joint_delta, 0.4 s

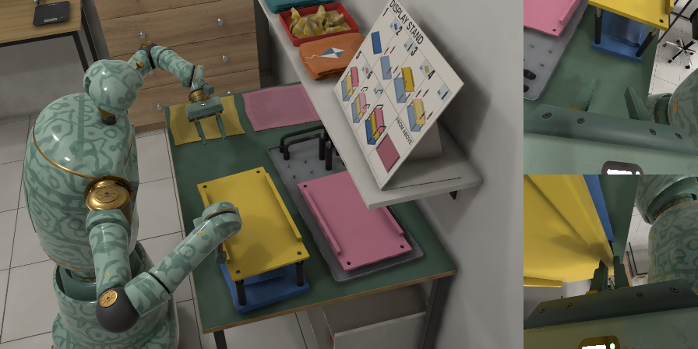R joints 104 93 -72 128 -72 92 -90, 393 -274 166, -6 68 -73, -99 -10 -1, 12. L joints 101 66 -73 136 119 -60 4, 451 105 148, 13 -73 -67, -98 -17 0, 53. Torso joints 126. Base. Camera 364 -1288 1237, 12 73 -67, 97 -22 -7

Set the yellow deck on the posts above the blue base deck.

R495505496503503492489488 B500500500
